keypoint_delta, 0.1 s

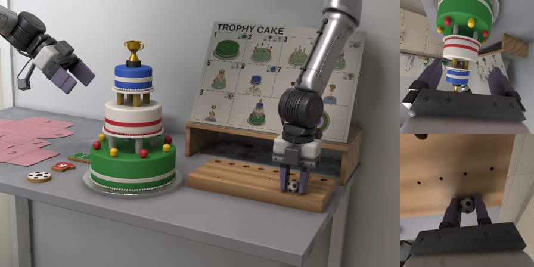R 224 417 1127, 0 100 0, 91 0 -41, 29. L -285 234 1287, 75 64 -17, 22 0 98, 94. Base. Camera 465, 1 26 96, 100 -4 0

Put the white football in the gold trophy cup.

R499500500504500497496500501 L500500500 B500500500
